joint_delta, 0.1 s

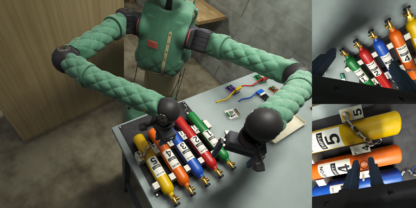R joints 97 11 -87 88 96 -95 -59, 762 170 91, -1 0 -100, -69 -72 1, 19. L joints 113 54 -98 88 103 -101 34, 827 426 221, 0 0 -100, 0 -100 0, 110. Torso joints 451. Camera 1208 185 832, -65 -8 -76, -26 96 12

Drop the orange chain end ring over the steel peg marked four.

R500497492472494507479481 L500501500501500500500500
